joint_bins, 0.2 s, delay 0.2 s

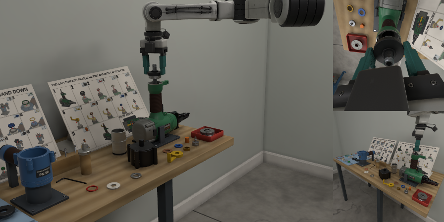R joints 31 87 -90 94 87 -90 -59, 906 90 283, 0 0 -100, 84 54 0, 57. Torso joints 487. Camera -342 912 555, 79 -55 -28, -58 -81 -3

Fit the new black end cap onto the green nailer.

128 127 126 128 127 130 128 128 128
